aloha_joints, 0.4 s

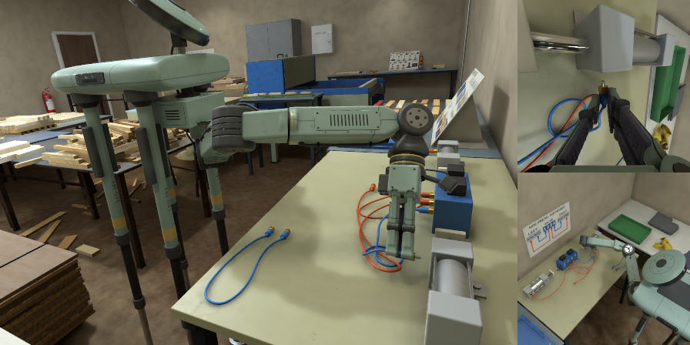R joints 52 112 -99 79 -101 100 25, 807 -269 902, 2 -60 -80, -5 -80 60, 12. Torso joints 563. Base. Camera 838 -840 1255, -45 83 -33, 89 45 -9
[0.903, 1.951, -1.728, 1.379, -1.766, 1.750, 0.440, 0.10, 0.563, 0.000, 0.000, 0.000]

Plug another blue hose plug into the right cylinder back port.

[0.898, 1.948, -1.729, 1.371, -1.768, 1.748, 0.440, 0.00, 0.563, 0.000, 0.000, 0.000]
